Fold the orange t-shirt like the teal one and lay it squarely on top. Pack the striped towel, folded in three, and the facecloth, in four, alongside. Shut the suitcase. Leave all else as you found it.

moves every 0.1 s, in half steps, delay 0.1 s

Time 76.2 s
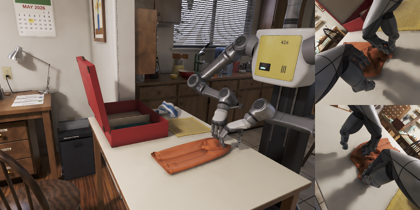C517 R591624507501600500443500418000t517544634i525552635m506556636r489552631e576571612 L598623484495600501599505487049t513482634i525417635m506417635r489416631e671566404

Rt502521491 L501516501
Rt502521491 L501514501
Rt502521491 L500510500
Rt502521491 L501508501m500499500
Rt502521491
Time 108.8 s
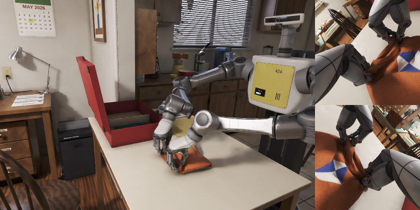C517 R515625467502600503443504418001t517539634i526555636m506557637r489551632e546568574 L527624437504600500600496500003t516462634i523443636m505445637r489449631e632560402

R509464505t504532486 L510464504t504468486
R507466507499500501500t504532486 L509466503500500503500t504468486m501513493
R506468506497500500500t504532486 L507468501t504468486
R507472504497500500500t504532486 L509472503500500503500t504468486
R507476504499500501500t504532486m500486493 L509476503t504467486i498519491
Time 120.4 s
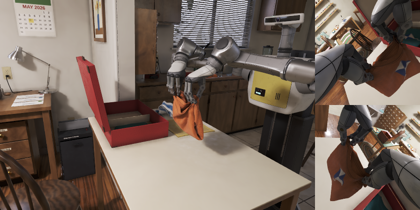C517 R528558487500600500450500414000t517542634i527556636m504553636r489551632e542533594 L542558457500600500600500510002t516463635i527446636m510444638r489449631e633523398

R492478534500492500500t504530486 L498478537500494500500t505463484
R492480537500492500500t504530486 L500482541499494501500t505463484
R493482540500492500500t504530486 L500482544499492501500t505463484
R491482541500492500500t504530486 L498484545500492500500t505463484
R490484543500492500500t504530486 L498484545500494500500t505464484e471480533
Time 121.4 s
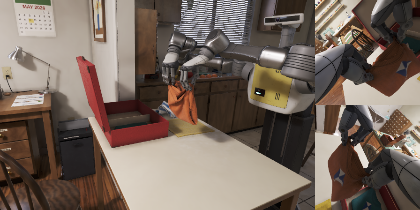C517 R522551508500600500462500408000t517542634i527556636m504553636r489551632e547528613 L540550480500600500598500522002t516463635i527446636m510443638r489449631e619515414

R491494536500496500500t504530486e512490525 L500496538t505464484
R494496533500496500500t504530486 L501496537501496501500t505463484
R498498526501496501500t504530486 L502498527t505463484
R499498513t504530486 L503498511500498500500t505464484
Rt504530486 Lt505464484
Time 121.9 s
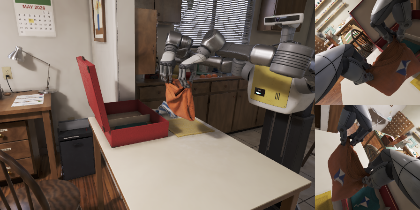C517 R520550516500600500465500406000t517542634i527556636m504553636r489551632e551526621 L539550490500600500597500526002t516463635i527446636m510443638r489449631e613513421

Rt504530486 Lt505464484
Rt504530486 Lt505464484
Rt504530486 Lt505464484 B501500499
Rt504530486 Lt505464484 B507497493
Rt504530486 L503498500t505464484 B517491483
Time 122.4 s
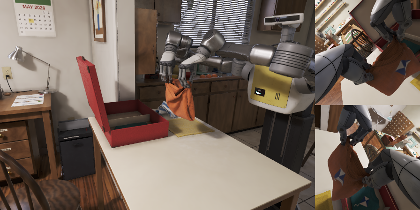C517 R520550516500600500465500406000t517542634i527556636m504553636r489551632e551526621 L539550490500600500597500526002t516463635i527446636m510444638r489449631e613513422

Rt504530486 Lt505464484 B529484472
Rt504530486 Lt505463484 B537480463
Rt504530486 Lt505463484 B542477457
Rt504530486 Lt505464484 B542477457
Rt504530486 Lt505464484 B538480462
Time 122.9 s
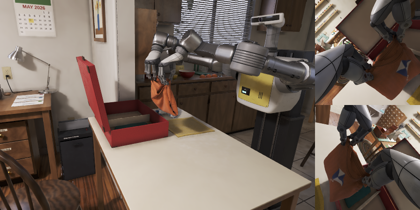C517 R497551538500600501454501411000t517542634i527556636m504553636r489551632e543526635 L513551509501600500599499514002t516463635i527446636m510444638r489449631e583514431

Rt504530486 Lt505464484 B528485471
Rt504530486 Lt505463484 B517491482
Rt504530486 Lt505463484
Rt504530486 Lt505464484
Rt504530486 Lt505464484
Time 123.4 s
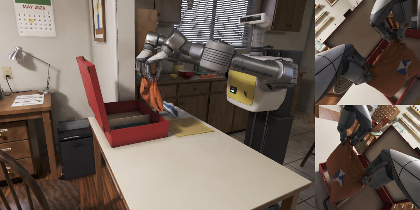C517 R487550552500600500447500415000t517542634i527556636m504553636r489551632e538526648 L500550522501600499600499506002t516463635i527446636m510444638r489449631e560513440

Rt504530486 Lt505464484
Rt504530486 Lt505463484
Rt504530486 Lt505463484
Rt504530486 Lt505464484
Rt504530486 Lt505464484
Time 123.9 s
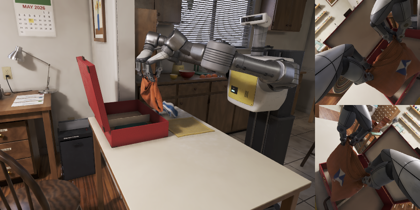C517 R487550552500600500447500415000t517542634i527556636m504553636r489551632e538526648 L500550522501600499600499506002t516463635i527446636m510444638r489449631e560513441

Rt504530486 Lt505464484
Rt504530486 Lt505463484
Rt504530486 Lt505463484
Rt504530486 Lt505464484
Rt504530486 Lt505464484
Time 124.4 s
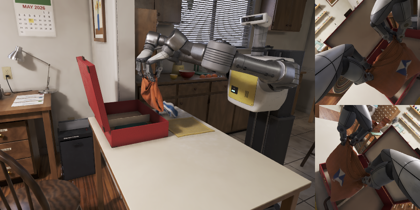C517 R487550552500600500447500415000t517542634i527556636m504553636r489551632e538526648 L501550521501600500600500506002t516463635i527446636m510444638r489449631e560513440

Rt504530486 Lt505464484
Rt504530486 Lt505463484
Rt504530486 Lt505463484
Rt504530486 Lt505464484
Rt504530486 Lt505464484
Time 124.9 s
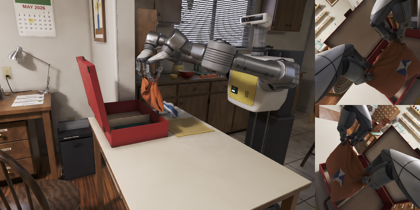C517 R487550551500600500447500415000t517542634i527556636m504553636r489551632e538526648 L501550521500600500600500506002t516463635i527446636m510444638r489449631e560513440

Rt504530486 Lt505464484
Rt504530486 Lt505463484
Rt504530486 Lt505463484
Rt504530486 Lt505464484
Rt504530486 Lt505464484
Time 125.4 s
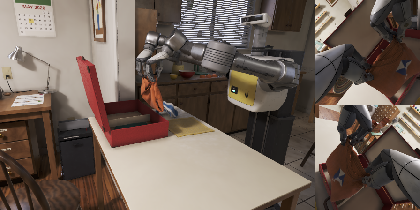C517 R487550551500600500447500415000t517542634i527556636m504553636r489551632e538526648 L501550521500600500600500506002t516463635i527446636m510444638r489449631e560513440

Rt504530486 Lt505464484
Rt504530486 Lt505463484
Rt504530486 Lt505463484
Rt504530486 Lt505464484
Rt504530486 Lt505464484
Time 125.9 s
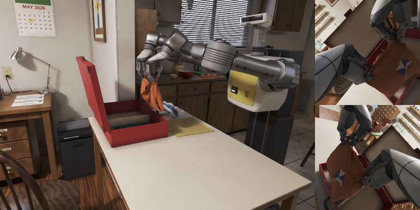C517 R487550551500600500447500415000t517542634i527556636m504553636r489551632e538526648 L501550521500600500600500506002t516463635i527446636m510444638r489449631e560513440

R500500497t504530486 L501502499t505464484
R491506497t504530486 L497508500t505463484
R483510495t504530486 L492516500t505463484
R480512495t504530486 L489520500t505464484
R480514495t504530486 L490522502t505464484
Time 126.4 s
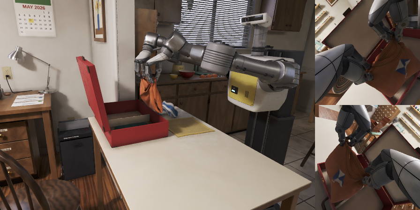C517 R484552551500600500447500415000t517542634i527556636m504553636r489551632e537527647 L499553522501600500600499506002t516463635i527446636m510444638r489449631e559515441

R483516495t504530486 L493522502t505464484
R484518496t504530486 L496522502t505463484
R486518498t504530486 L499524499t505463484
R490520496t504530486 L501528499t505464484
R496522496t504530486 L504530498t505464484
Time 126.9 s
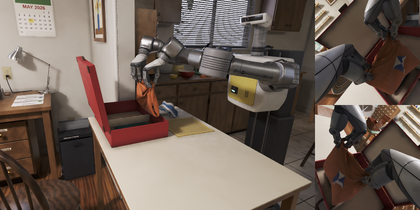C517 R479557550500600500447500415000t517542634i527556636m504553636r489551632e536530645 L497559522501600500600499506002t516463635i527446636m510444638r489449631e558519442

R500526497t504530486 L504530498t505464484
R501528499t504530486 L504532498t505463484
R503532500t504530486 L504534498t505463484
R503534500t504530486 L504536498t505464484
R501536499t504530486 L503536500t505464484
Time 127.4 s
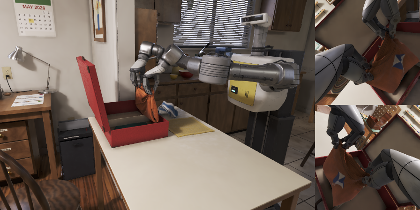C517 R479565550500600500447500415000t517542634i527556636m504553636r489551632e536534645 L497568522501600500600500506002t516463635i527446636m510444638r489449631e557525441

R501536499t504530486 L501534499501500499500t505464484e499522499
R501536499t504530486 L497532494503500497500t505464484e500516497
R500534497500500497500t504530486 L490530490504500496500t505463484
R493532493503500494500t504530486 L483530486504502493500t505463484
R484532491504500493500t504530486 L475528482505502491500t505464484
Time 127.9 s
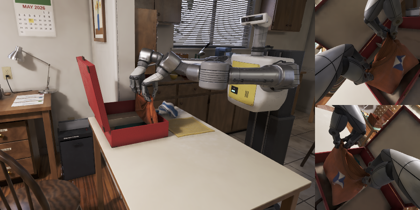C517 R478575550502600501447501415000t517542634i527556636m504553636r489551632e536539645 L495578522503600502600496506002t516463635i527446636m510444638r489449631e557530441

R480532486505500491500t504530486 L473528482505500491500t505464484
R478530485505500491500t504530486 L475526482504500493500t505463484
R477528486504500493500t504530486 L475524482504500493500t505463484
R477526486504500493500t504530486 L474522484506500494500t505463484
R476524485504500493500t504530486 L473524482504500496500t505463484
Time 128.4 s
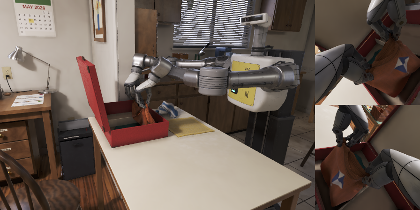C517 R472584547510599505448509415000t517542634i527556636m504553636r489551632e531543638 L488586518512599506599488506002t516463635i527446636m510444638r489449631e557535440

R476524485504500493500t504530486 L473524482503500494500t505463484
R476526485504498493500t504530486 L473522482504500493500t505463484
R476524485506500494500t504530486 L474522484504500493500t505463484
R477524486504500496500t504530486 L477522484504500496500t505463484
R480526486503500494500t504530486 L478524485504500496500t505463484
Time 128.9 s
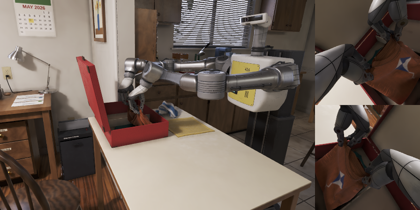C517 R465591543517598509449516416000t517542634i527556636m504553636r489551632e526546627 L480592514518598509598481505002t516463635i527446636m510444637r489449631e556539442

R481528488503500494500t504530486 L478524485504500496500t505463484
R481526488504500496500t504530486 L478526485503500494500t505463484
R481526488504500496500t504530486 L480524486503500494500t505463484
R483526489504500496500t504530486 L481524488503500494500t505463484
R484526491504500496500t504530486 L483524486504500496500t505463484
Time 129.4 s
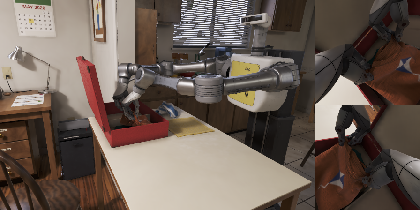C517 R459599540523597511450522416000t517542634i527556636m504553636r489551632e523549618 L474600511524596512597476505002t516463635i527446636m510444637r489449631e556543446

R487524490503500494500t504530486e489502456 L484524488503500497500t505463484e495512520
R490524490503500494500t504530486 L487524490503500497500t505463484e493510521
R490522493503500497500t504530486 L487524490501500496500t505463484
R491524495503500497500t504530486 L490524490503500497500t505463484
R493522493t504530486 L493522493503500497500t505463484
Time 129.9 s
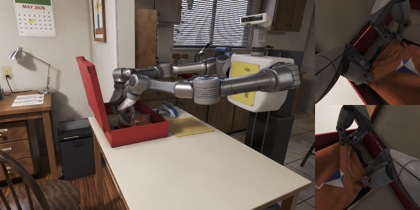C517 R455607538528595514451526417000t517542634i527556636m504552636r489551632e521551609 L469607508528595514596471504002t516463635i527446636m510444637r489449631e554546450

R494522494501500499500t504530486 L494522492t505463484
R496522496501498499500t504530486 L496520493501500499500t505463484
R496520496501498499500t504530486 L496520493t505463484
R497520494501500499500t504530486 L496520496501500499500t505463484
R498514496t504530486 L498516496t505463484
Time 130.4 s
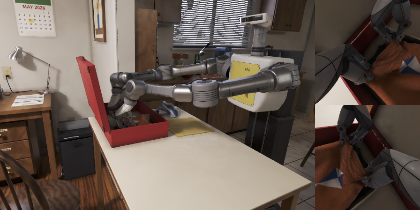C517 R453613537530594515452529417000t517542634i527556636m504552636r489551632e520553603 L467613507530594515595469504002t516463635i527446636m510444637r489449631e554550453

R501506499t504530486 Lt505463484
Rt504530486 Lt505463484
Rt504530486 Lt505463484
Rt504530486 Lt505463484
Rt504530486 Lt505463484
Rt504530486 Lt505463484
Rt504530486 Lt505463484
Rt504530486 Lt505463484
Rt504530486 Lt505463484
Rt504530486 Lt505463484
Rt504530486 Lt505463484
Rt504530486 Lt505463484
Rt504530486 Lt505463484
Rt504530486 Lt505463484
Rt504530486 Lt505463484
Rt504530486 Lt505463484
Rt504530486 Lt505463484
Rt504530486 Lt505463484
Rt504530486 Lt505463484
Rt504530486 Lt505463484
Rt504530486 Lt505463484
Rt504530486 Lt505463484
Rt504530486 Lt505463484
Rt504530486 Lt505463484
Rt504530486 Lt505463484
Rt504530486 Lt505463484
Rt504530486 Lt505463484
Rt504530486 Lt505463484
Rt504530486 Lt505463484
Rt504530486 Lt505463484
Rt504530486 Lt505463484
Rt504530486 Lt505463484
Rt504530486 Lt505463484
Rt504530486 Lt505463484
Rt504530486 Lt505463484
Rt504530486 Lt505463484
Rt504530486 Lt505463484
Rt504530486 Lt505463484
Rt504530486 Lt505463484
Rt504530486 Lt505463484
Rt504530486 Lt505463484
Rt504530486 Lt505463484
Rt504530486 Lt505463484
Rt504530486 Lt505463484
Rt504530486 Lt505463484
Rt504530486 Lt505463484
Rt504530486 Lt505463484
Rt504530486 Lt505463484
Rt504530486 Lt505463484
Rt504530486 Lt505463484
Rt504530486 Lt505463484
Rt504530486 Lt505463484
Rt504530486 Lt505463484
Rt504530486 Lt505463484
R503500500t504530486 L503500497t505463484
R503504497t504530486 L501504496t505463484
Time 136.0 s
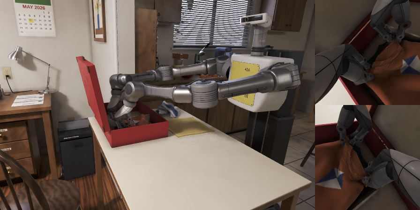C517 R453615536530594515452529417000t517542634i527556636m504552636r489551632e520554601 L467615507530594516595469504002t516463635i527447636m510444637r489449631e554551455

R503508494t504530486 L501508493t505463484
R501510493t504530486 L503510491t505463484
R501510493t504530486 L503510491t505463484
R503508494t504530486 L503508491t505463484
R504504496t504530486 L503506494t505463484
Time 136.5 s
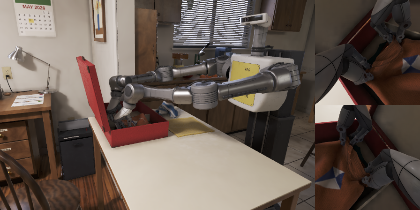C517 R452617535530594515452529417000t517542634i527556636m504552636r489551632e520555599 L466617505530594516595469504002t516463635i527446636m510444637r489449631e554552455

Rt504530486 Lt505463484
R504500498t504530486 Lt505463484
Rt504530486 Lt505463484
Rt504530486 Lt505463484
Rt504530486 Lt505463484
Rt504530486 Lt505463484
Rt503528487i493481491m501491494r500502500 Lt504466485i494516492m496513493r500498501
Rt501514494i497495498m502501498r500509501 Lt502480492i497504497m497503496r500491501
Rt499495499i498509499m502512500r500514501 Lt500499498i500490500m498491498r500484501
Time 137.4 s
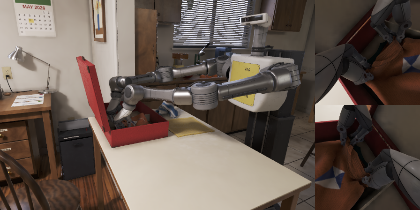C517 R452618535530594515452529417000t517542634i527556636m504552636r489551631e520556598 L466618505530594516595469504002t516463635i526446636m509444637r489449631e554553455

Rt498487500i498514499m501514500r500515500 Lt499508499i500485499m498488499r500482500
Rt497484501i498516499m501514499r500509499 L504498498t498511500i499485499m498487499
Ri499511499m501511499r500508499 Lt498510500i499489499
Rt499497501i500503500m501509500 Lt499504500i500497500m500496500
Rm501506500r500504500 Lt500500501i500501500
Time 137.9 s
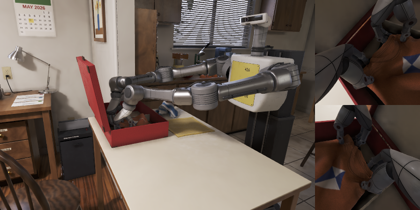C517 R452618535530594515452529417026t515529634i525572635m506569634r489568631e520556598 L466618505530594516595469504027t515471634i525427635m506429635r489429632e554553455

Rm501504501 Lt500497500i500498500
Rt500501500 Lt501492499i500501500m500501500r500503500
Lt501490498i500502500m500502499r500504500
Ri500499500 Lt501493498
Rm499501502 Lt500497500
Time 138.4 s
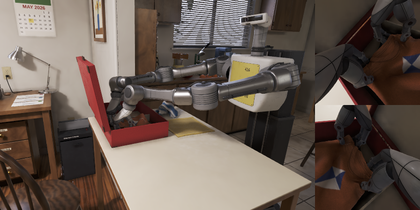C517 R452618535530594515452529417027t515530635i525572635m507574634r489572631e520556598 L466618505530594516595469504021t516465633i525427635m506429635r489431632e554553455

Lt499501500m500501500
Lt499502501i500499500r500501500
Rm500501501
Lt499502500
Rm500501501
Lt500501500r500501500
R503498500m500501501 Lt500501501m500500501
R497488497 L498486496
R491478495500500503500 L491474492499500501500
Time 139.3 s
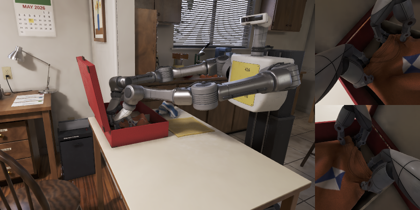C517 R452618535530594515452529417026t515530635i525571635m507572636r489572631e520556598 L466618505530594516595469504021t516466634i525428635m506431635r489434632e554553455

R490468493m500500499 L488466492499500504500
R493462493499500504500m500499499 L491462495497500506500
R498456496497500506500 L498456496496500507500
R503452500495500509500 L506452497496500507500t500503500i500502501m500499500r500495500e500472489
R507450501493500510500 L510448498496500510500t499504500i500501501m500498500r500494500
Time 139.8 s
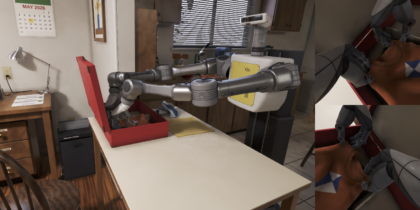C517 R449610533527595514452526417026t515530635i525571635m507572636r489572631e519552597 L463610503527595514596472504021t516466634i525428635m506431636r489434632e554549454

R511448503495500511500 L513444501495500511500i500501500
R513448504496500510500e502482530 L516448501495500509500
R514448505496500507500e502478527 L516450501496500507500
R517450505496500507500e502478527 L518452501497500506500
R521452507497500506500e505486527 L524454501497500506500
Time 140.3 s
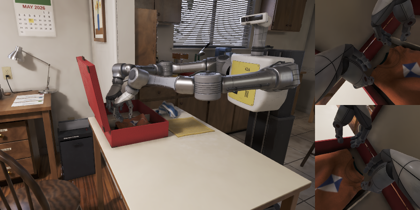C517 R451597534518598510450518416026t515530635i525571635m507572635r489572631e520547608 L465597503518598509598481505026t515470634i525429635m506429636r489428632e555541447

R527454509497500503500e506486528 L531454499499500504500
R533456509497500503500 L537454499499500504500
R537458510497500503500 L540456502499502504500
R540460510497500503500 L544460500497500503500
R543462513497500503500 L547464500497500503500
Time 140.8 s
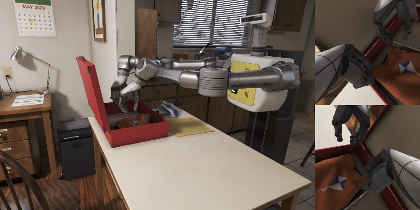C517 R458585536513599507449513415026t515530635i525571635m507572635r489572631e523543619 L473585504513599507599487505026t515470634i525429635m506429636r489428632e558535439

R543464513499500504500 L550466500497500503500
R546468513499500504500 L551468499e513482474
R547472512 L551472499499500501500e512478478
R546474513499500501500 L550476500499500501500
R543476513499500501500 L547478500499500501500
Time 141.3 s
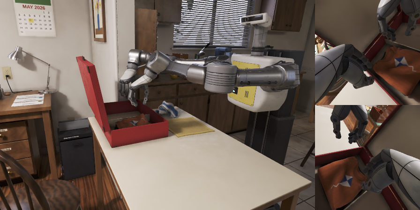C517 R469577540510599506448510415026t515530635i525571635m507572635r489572631e527539630 L485577504510599505599490506026t515470634i525429635m506429636r489428632e561530432

R541480512499500501500 L545480499499500501500
R538484509499500501500 L542484499499500501500
R524488506499500501500 L528492499
L511498500500502500500
R501500499
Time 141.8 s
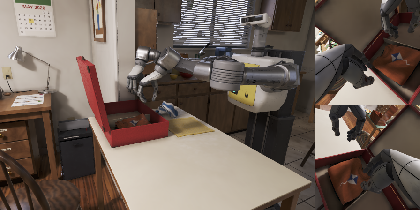C517 R478572543507600504448507415026t515530635i525571635m507572635r489572631e531538637 L495572504508600504599492506026t515470634i525429635m506429636r489428632e564527427

hold
hold
L504496498
R504496498
R504496498 L506496497
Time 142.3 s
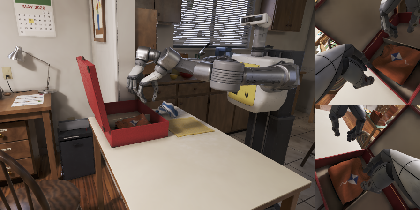C517 R478573543508600504448507415026t515530635i525571635m507572635r489572631e531538637 L495573504508600504600492505026t515470634i525429635m506429636r489428632e564527427

R503496497
hold
hold
hold
B497500501
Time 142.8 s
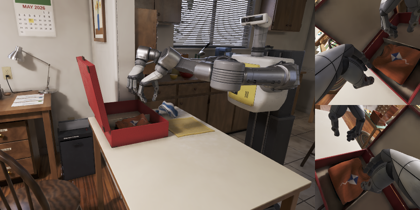C517 R478572543508600504448507415026t515530635i525571635m507572635r489572631e531538637 L496572504508600504600492505026t515470634i525429635m506429636r489428632e565527426

B486498506
B470496512
B456495517
B448494520
B446493522
